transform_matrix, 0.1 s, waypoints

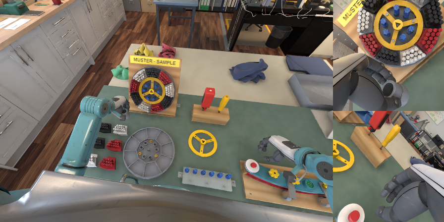R 323 -349 145, 0 0 -100, 98 17 0, 18, tips 15 30 124, 24 64 126, 6 63 125. L 450 271 119, 3 0 -100, -100 1 -3, 27, tips 14 -27 124, 25 -68 125, 7 -70 126. Base. Camera 96 10 682, 57 8 -82, 14 -99 0
right matrix: -0.173 0.985 0.003 0.323 0.985 0.173 0.001 -0.349 0.000 0.003 -1.000 0.145; gripper: 0.018; thumb: 0.015 0.030 0.124; index: 0.024 0.064 0.126; middle: 0.006 0.063 0.125
left matrix: -0.013 -0.999 0.033 0.450 -1.000 0.013 0.004 0.271 -0.004 -0.033 -0.999 0.119; gripper: 0.027; thumb: 0.014 -0.027 0.124; index: 0.025 -0.068 0.125; middle: 0.007 -0.070 0.126
base: 0.000 0.000 0.000

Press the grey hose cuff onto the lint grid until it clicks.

right matrix: -0.173 0.985 0.003 0.322 0.985 0.173 0.001 -0.349 0.000 0.003 -1.000 0.144; gripper: 0.019; thumb: 0.016 0.030 0.124; index: 0.024 0.064 0.125
left matrix: -0.161 -0.986 0.034 0.432 -0.987 0.161 -0.004 0.218 -0.001 -0.034 -0.999 0.124; gripper: 0.013; thumb: 0.018 -0.059 0.111; index: 0.022 -0.050 0.120; middle: 0.006 -0.050 0.117
